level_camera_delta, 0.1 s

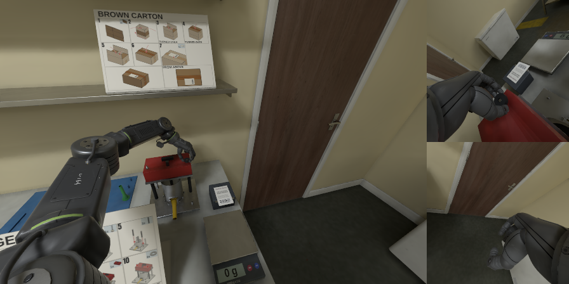R 453 279 156, 0 100 0, 50 0 87, 17, tips 14 19 90, 14 60 91, 5 37 63, -9 34 55, -18 33 50. L -134 458 577, 0 100 0, -100 0 -1, 22, tips 14 -22 104, 21 -56 105, 5 -57 105, -8 -33 49, -18 -33 44. Base. Head 30 31. Camera 713, 0 52 85, 100 0 0

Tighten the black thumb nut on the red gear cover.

R500500500500500500499t500500500i500500500m500500500r500500501l500500500 L501498500500501500485t499490497i499505499m500506498r500499499l500499499 E499500
